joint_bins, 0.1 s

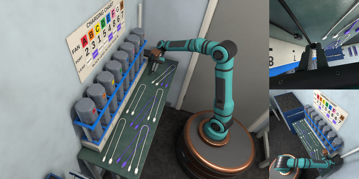R joints 22 17 102 46 91 -129, 714 -90 831, -6 81 -59, -100 -8 0, 11. Camera 308 947 1833, 33 -57 -75, -87 -50 0

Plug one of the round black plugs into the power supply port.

131 125 131 134 117 137 0
